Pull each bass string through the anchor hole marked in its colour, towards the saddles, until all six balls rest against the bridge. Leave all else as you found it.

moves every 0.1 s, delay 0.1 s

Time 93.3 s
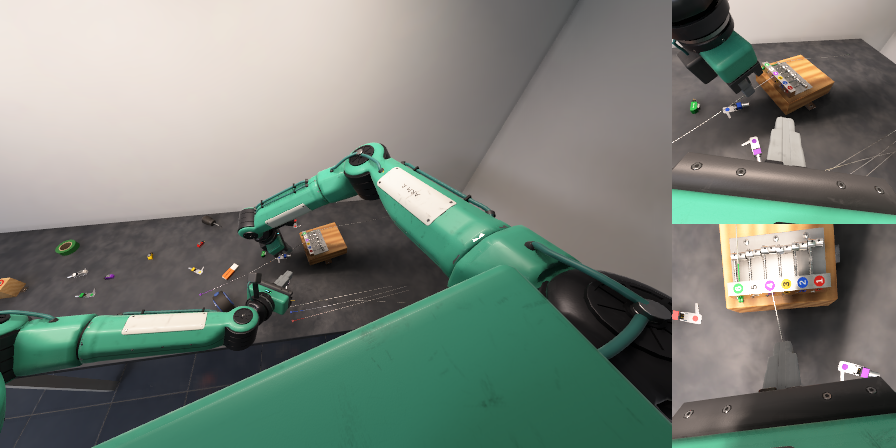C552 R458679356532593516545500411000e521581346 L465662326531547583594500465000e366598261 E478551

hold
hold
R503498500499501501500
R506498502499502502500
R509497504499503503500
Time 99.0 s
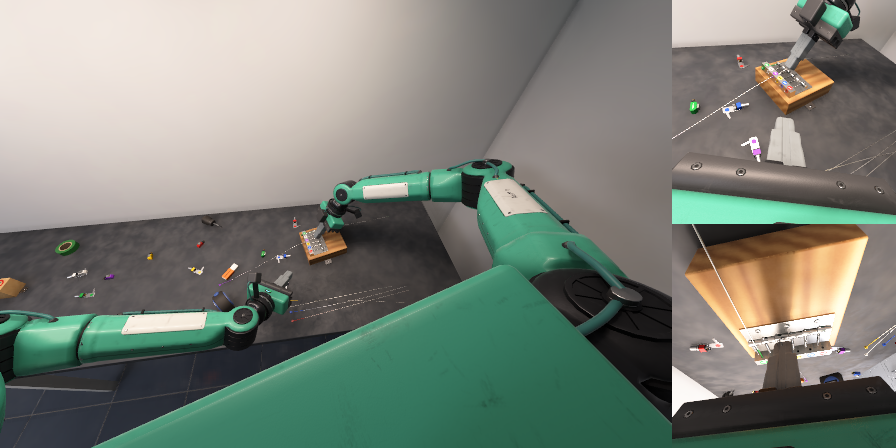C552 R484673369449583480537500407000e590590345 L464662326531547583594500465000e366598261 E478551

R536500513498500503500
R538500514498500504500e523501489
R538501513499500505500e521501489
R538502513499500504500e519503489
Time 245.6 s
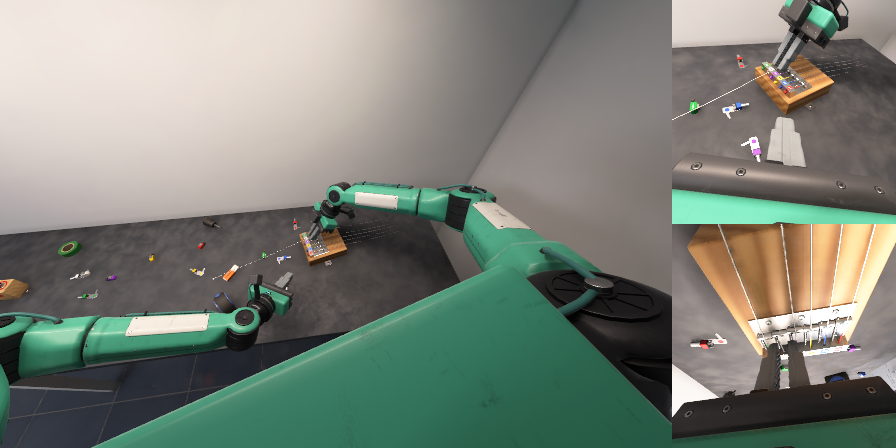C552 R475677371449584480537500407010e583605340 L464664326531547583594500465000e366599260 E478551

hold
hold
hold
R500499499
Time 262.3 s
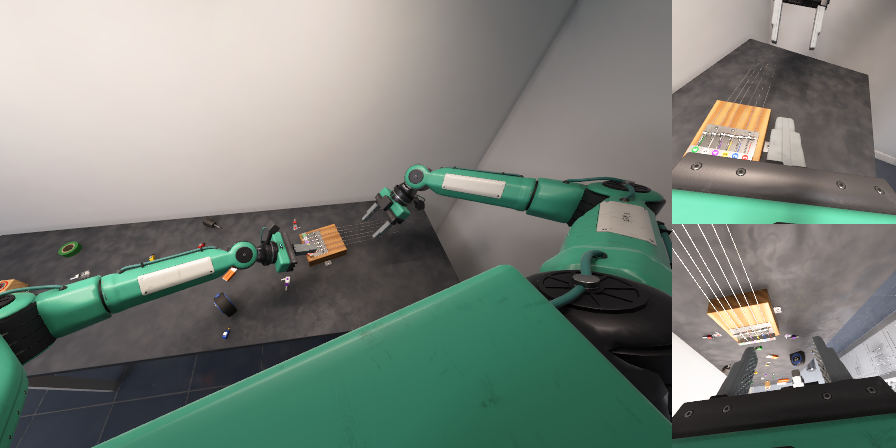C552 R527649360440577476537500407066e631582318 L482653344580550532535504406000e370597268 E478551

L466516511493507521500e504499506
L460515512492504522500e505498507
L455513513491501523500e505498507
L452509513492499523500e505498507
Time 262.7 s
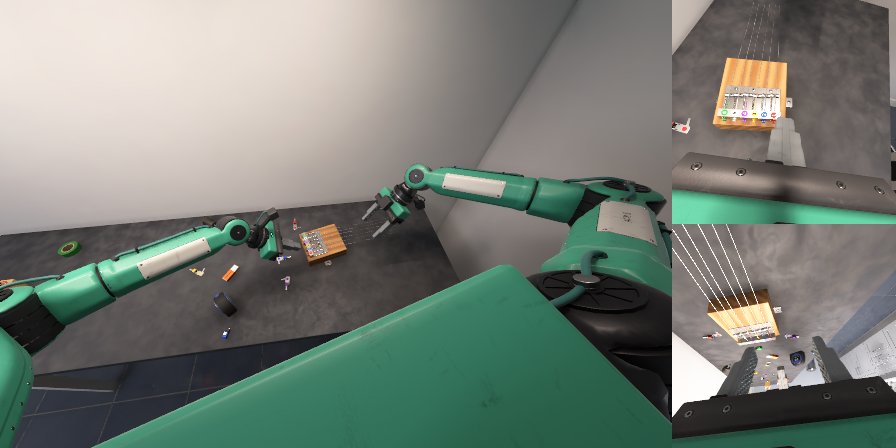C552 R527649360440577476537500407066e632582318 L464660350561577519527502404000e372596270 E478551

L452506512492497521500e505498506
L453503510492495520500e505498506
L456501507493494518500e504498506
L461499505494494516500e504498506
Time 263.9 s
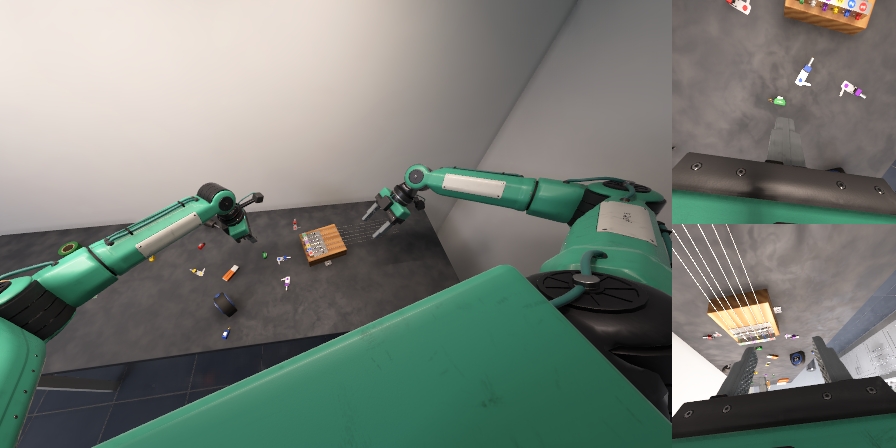C552 R527649360440577476537500407066e632582318 L431661356516599507541500409000e374594273 E478551

L500504499500500501540
L500510500499500503540
L500519501497500506540
L501525502496501508521
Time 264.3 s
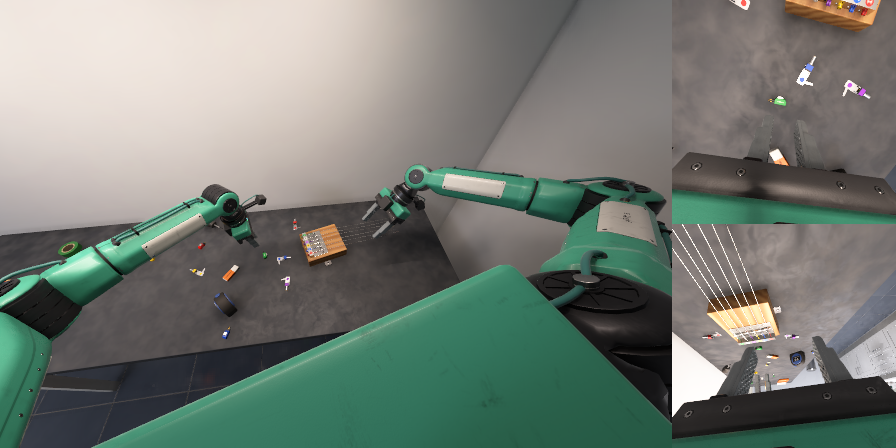C552 R527649360440577476537500407066e632582318 L431665357511599505541500409044e377596276 E478551

L501528502496501509500
L501528501496501510500
L501529501497501510500
L501527502497501509500e526506516
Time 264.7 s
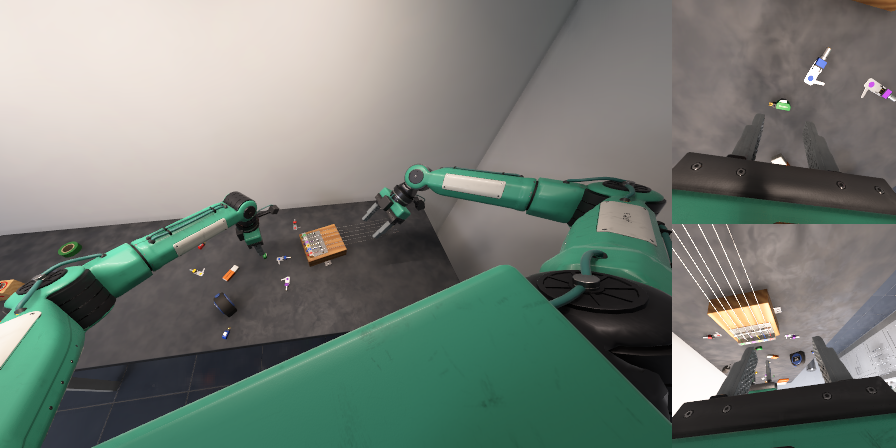C552 R527649360440577476537500407066e631582318 L431679358496600498540500408046e387600282 E478551

L500520501497500507500
L500511501499500505500
L499506499
hold
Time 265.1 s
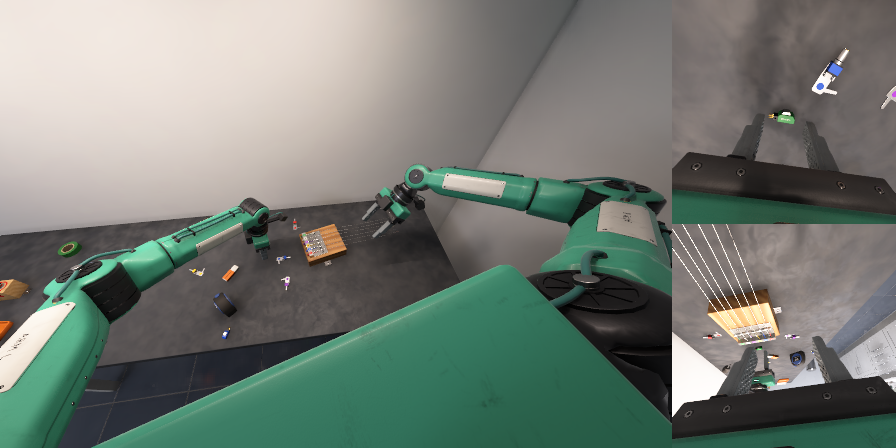C552 R527649360440577476537500407066e631582318 L431685359489599495540500408046e393601285 E478551

L499499498500500500500
hold
hold
L500502500
L500505501
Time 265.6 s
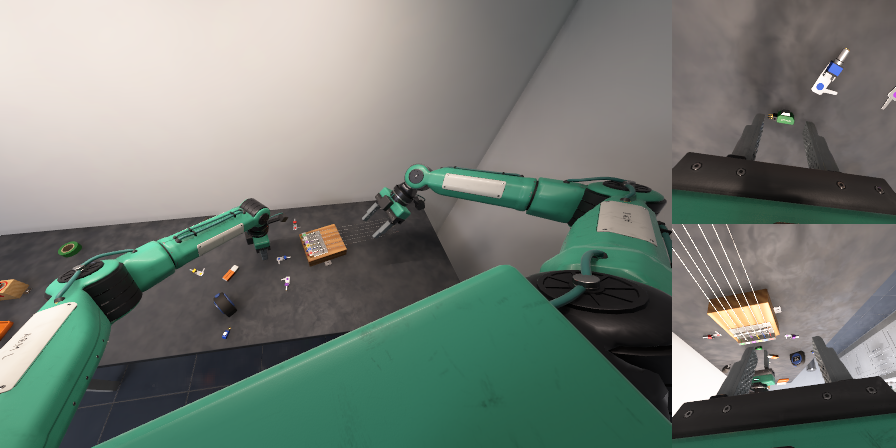C552 R527649360440577476537500407066e631582318 L431685359489599495540500408046e393601285 E478551

L500507501
L501508501500501500500
L501508500
L500506499
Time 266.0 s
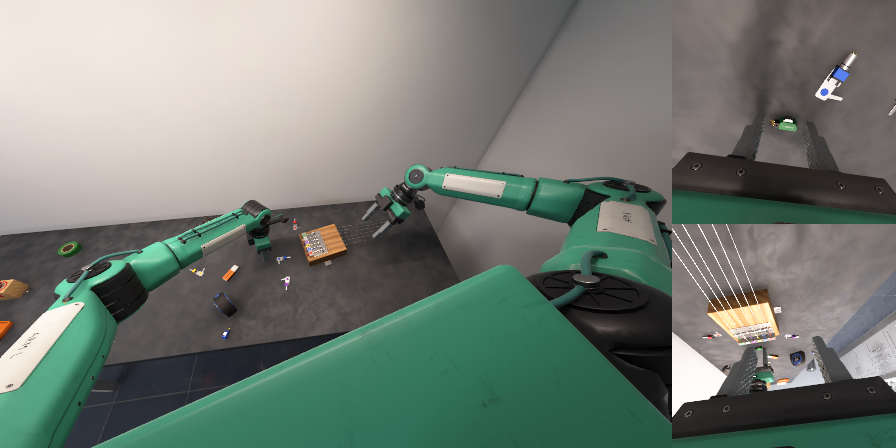C552 R527649360440577476537500407066e631582318 L432689360489599495539500408046e396603286 E478551

L499504498
L499502498
hold
hold
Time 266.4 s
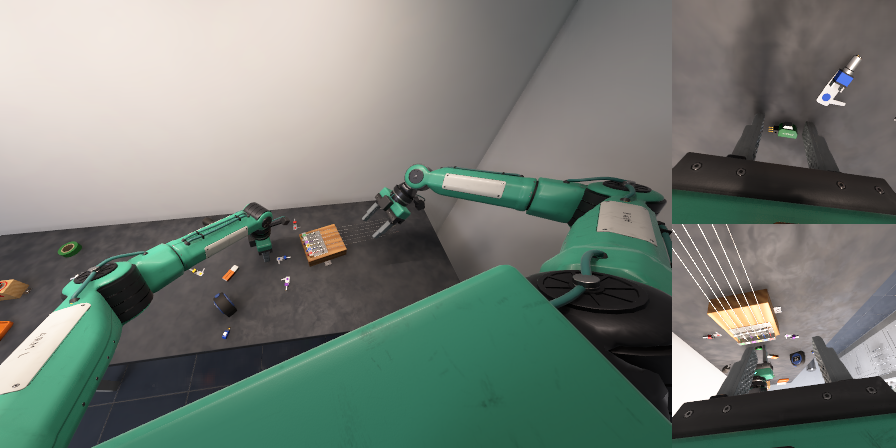C552 R527649360440577476537500407066e631582318 L432691360488599495539500408046e396604286 E478551

L499501499
L499502499
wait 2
L499500499
L498499498
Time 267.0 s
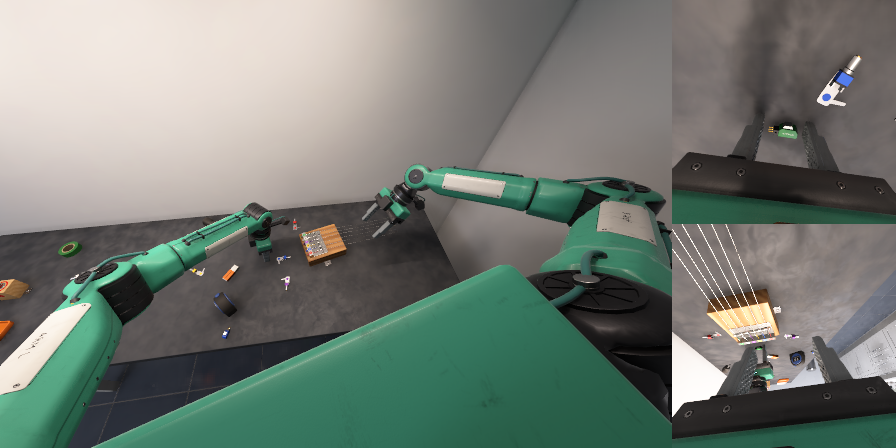C552 R527649360440577476537500407066e631582319 L432691361488599495539500408046e396604286 E478551

hold
hold
L499499499500500500497
hold
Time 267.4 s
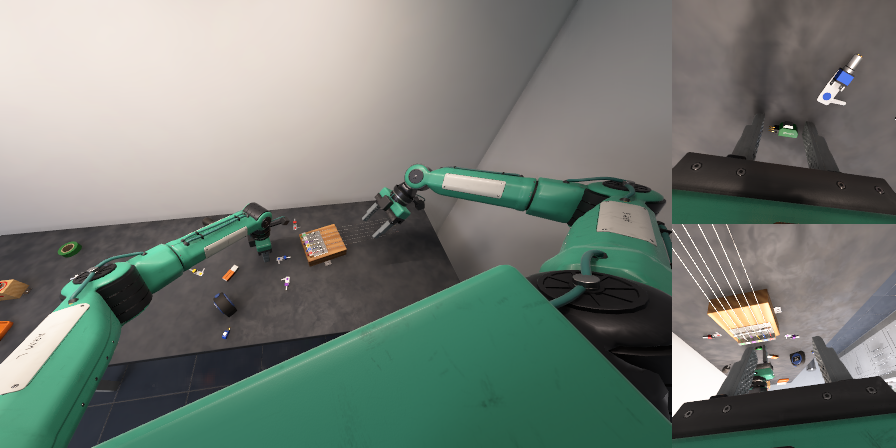C552 R527649360440577476537500407066e631582318 L431691360489599495539500408045e396604285 E478551

L500499499500500500497
hold
L500499498500500500497
hold
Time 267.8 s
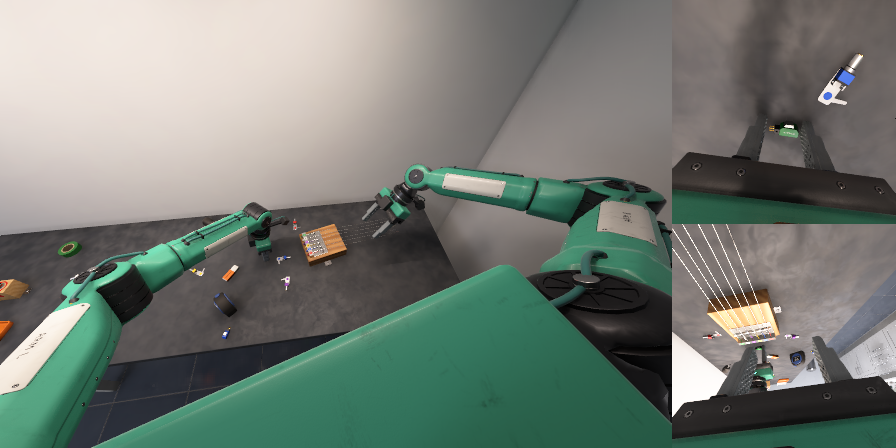C552 R527649360440577476537500407066e631582318 L431691360488599495539500408037e396604286 E478551

L499499499500500500497
L499499499
L499499499501500500497
hold
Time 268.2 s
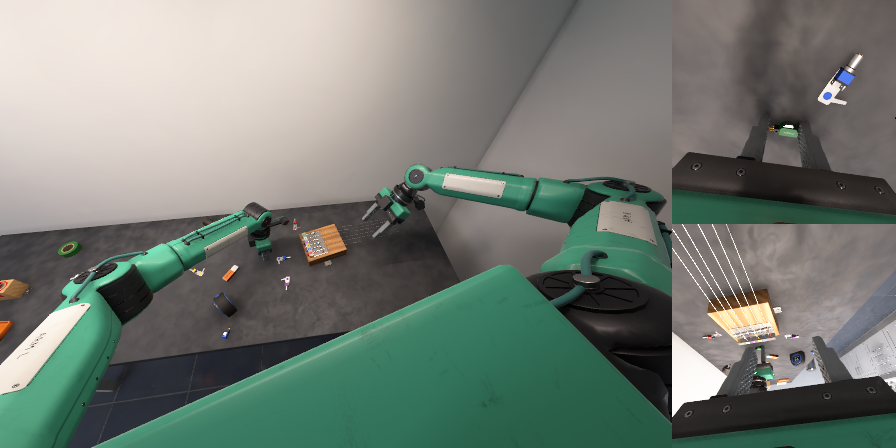C552 R527649360440577476537500407066e631582318 L431691360488599495539500408033e396604285 E478551

hold
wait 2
L500497498500500499500
L500495498500500498500
L499493499501500497500
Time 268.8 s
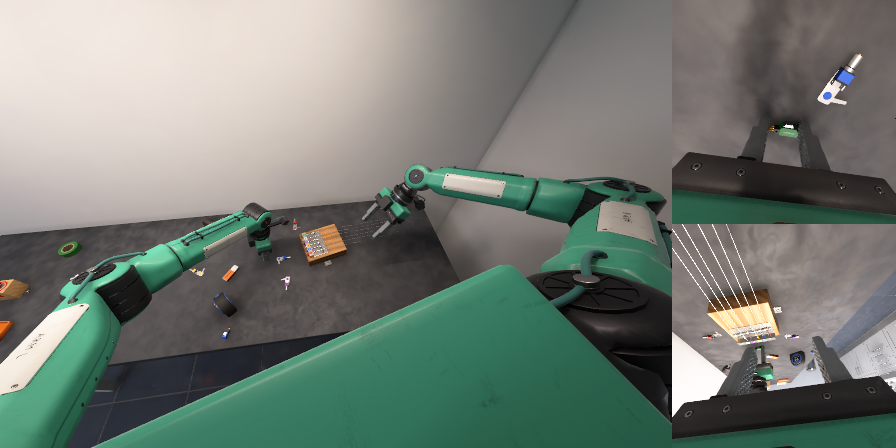C552 R527649360440577476537500407066e631582318 L431690360489599495539500408033e395604285 E478551

L499492499
L499493499501500498500
L499495499501500498500
L499497498
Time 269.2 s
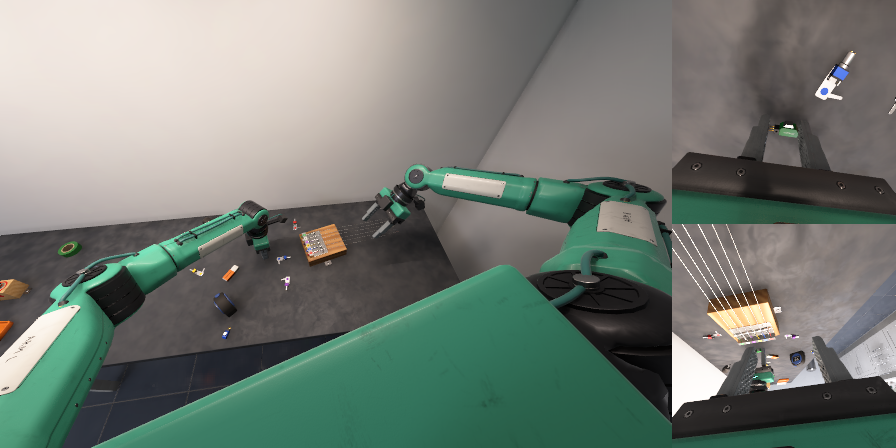C552 R527649360440577476537500407066e631582318 L431688360493600497539500408033e392603284 E478551

hold
hold
L500499499501501496500
L500498499503502492500
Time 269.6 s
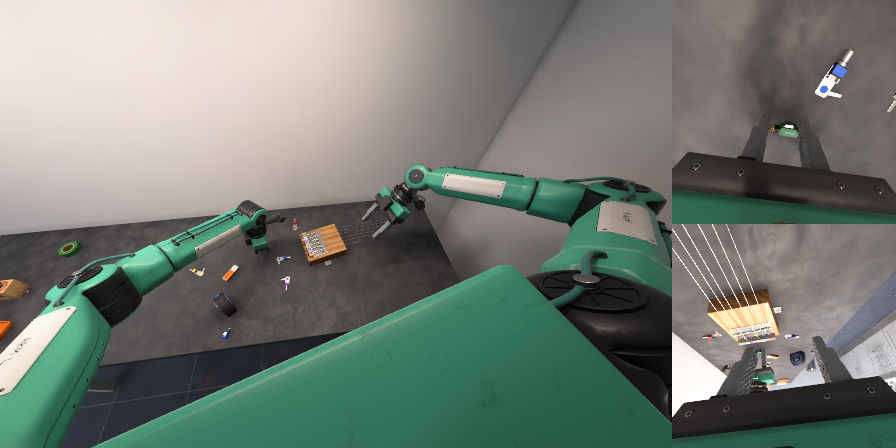C552 R527649360440577476537500407066e631582318 L431687360494600497538500408033e391603283 E478551

L499498498504504488500e486502489
L498498498504505486500
L498497498505505484500
L498498498505505483500
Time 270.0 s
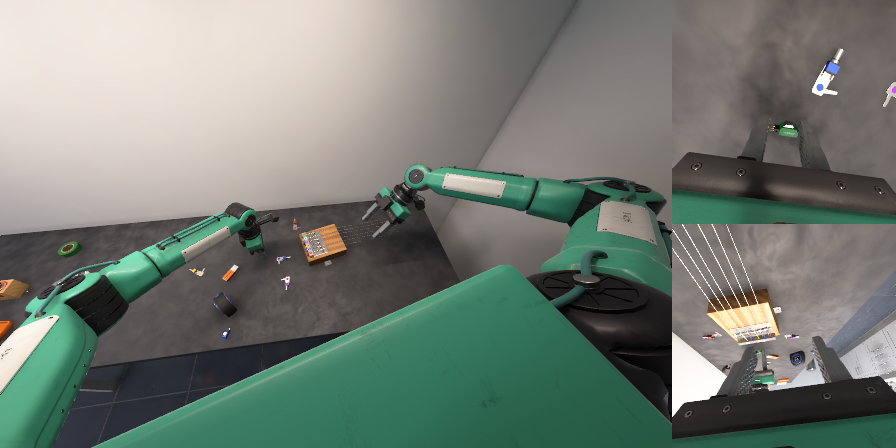C552 R527649360440577476537500407066e632582318 L431686360513599503532498405033e384605277 E478551

L498498498505505484500
L499497497505505484500
L499496498505506484500
L498497498505506484500
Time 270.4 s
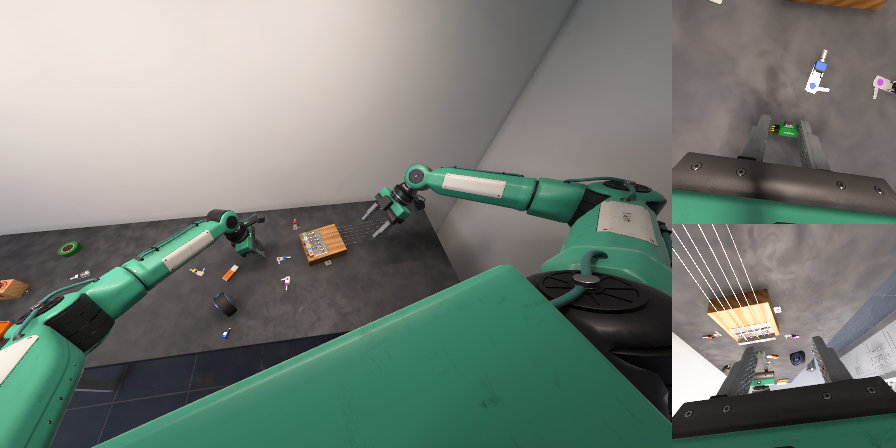C552 R527649360440577476537500407066e632582318 L431686359537593508524499403033e380610269 E478551

L498498497504506483500
L498500497503506483500
L499501497502507483500
L499501498501507484500
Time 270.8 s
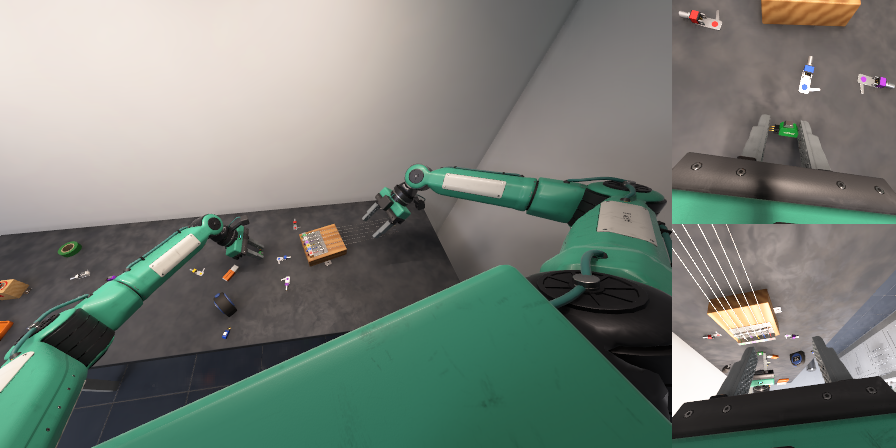C552 R527649360440577476537500407066e632582318 L430685359560580508514499401033e383615266 E478551

L499500498501507484500
L498500497502507484500
L498501497502506485500
L498501497501505488500
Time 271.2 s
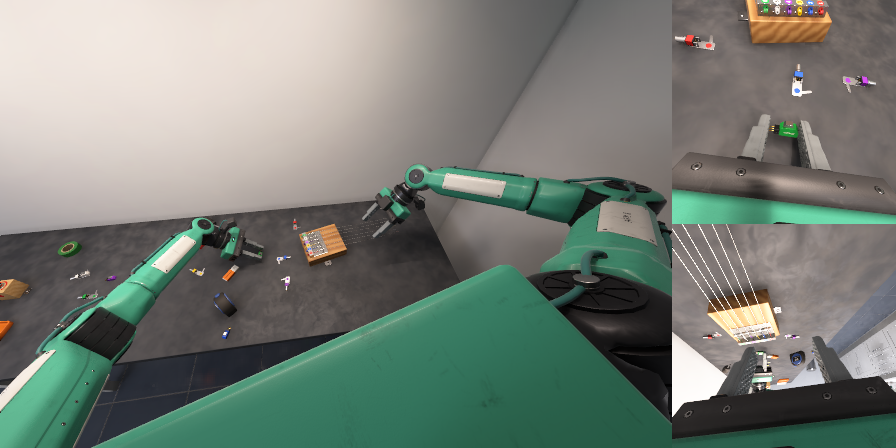C552 R527649360440577476537500407066e632582318 L429686359578563502503499400033e391618271 E478551

L499502497501503493500
L500503498500502497500
L500504498500501499500
L500503498
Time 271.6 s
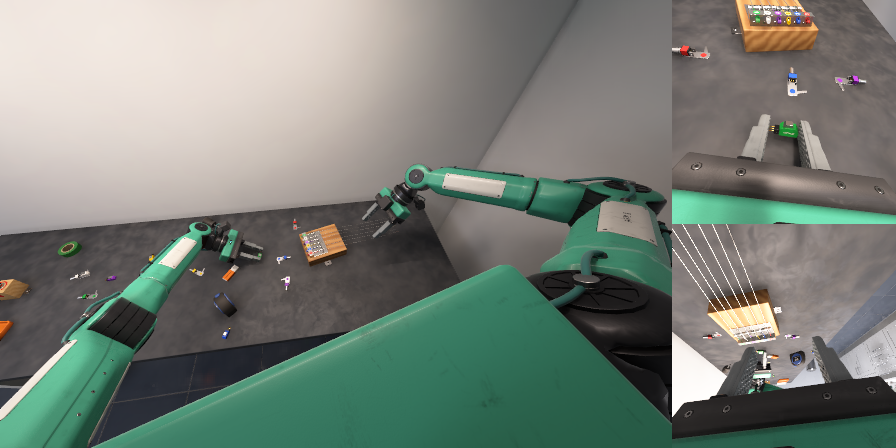C552 R527649360440577476537500407066e632582318 L429687358584554499499500400033e396618275 E478551

L499503498
L500502498
hold
L500500498
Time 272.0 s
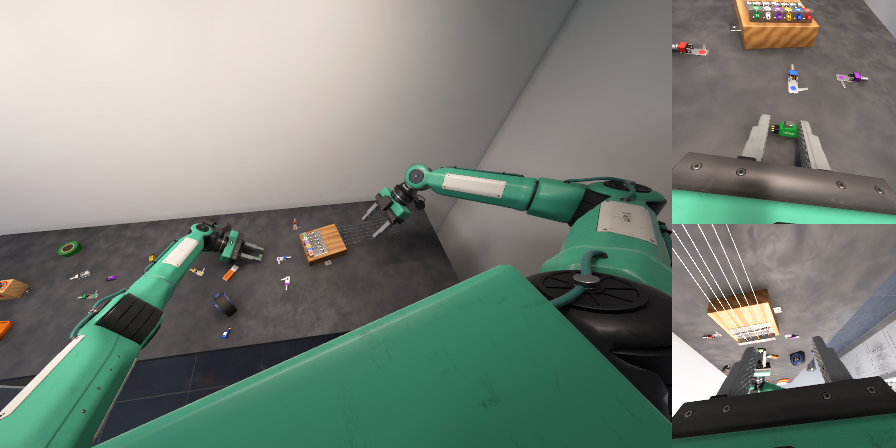C552 R527649360440577476537500407066e632582318 L429689359584554499499500400033e397618276 E478551

hold
hold
L500500498500500500515
hold
hold
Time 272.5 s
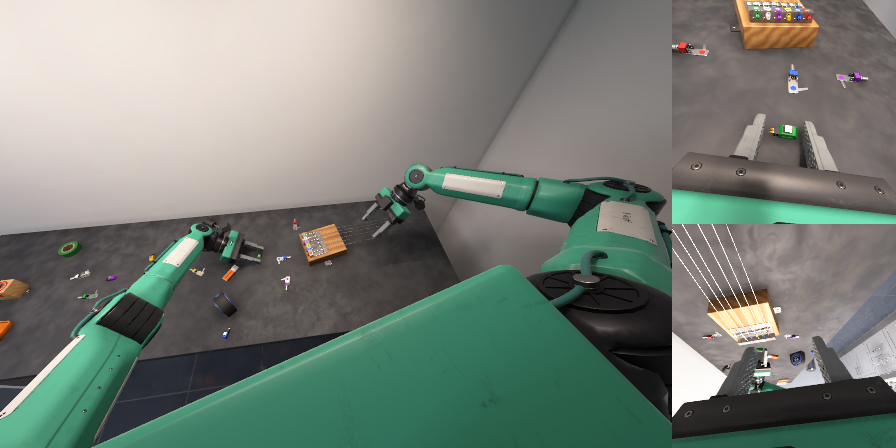C552 R527649360440577476537500407066e632582318 L429689359584554499499500400048e397618276 E478551

hold
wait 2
L500499498
L500496498500500501500
L500489498500500502500
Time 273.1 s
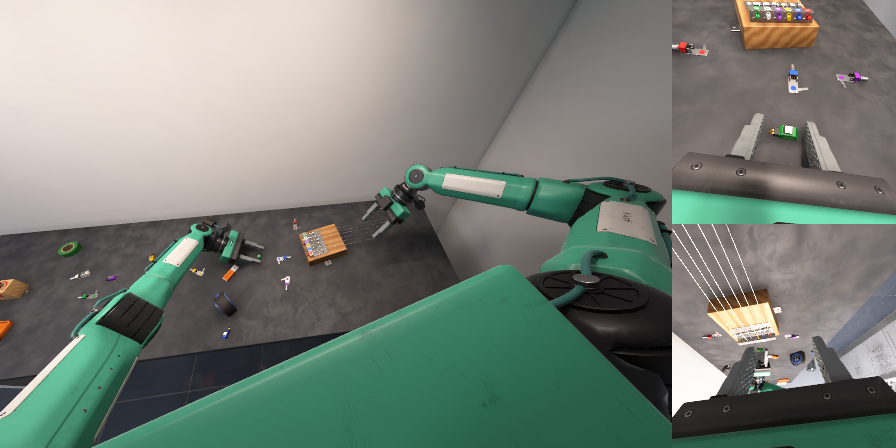C552 R527649360440577476537500407066e631582318 L429688358584555499499500400048e397618275 E478551

L499481498500500503500e482494490
L499477495500498504517
L501474493500495503500
L503471489500491502500
